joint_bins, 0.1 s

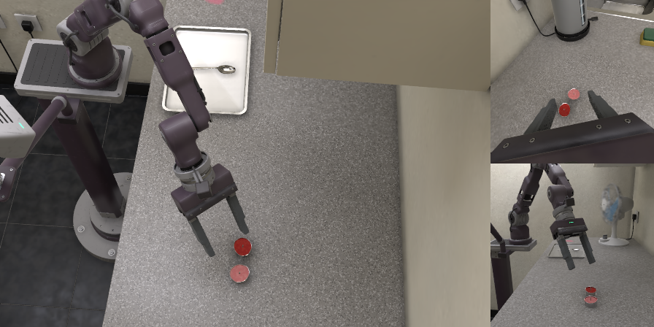R joints 34 34 -13 97 14 15 -6, 468 -420 125, 37 -44 -82, -76 -65 0, 70. Camera 530 -821 1223, -3 46 -89, 100 9 1

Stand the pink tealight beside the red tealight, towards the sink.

done
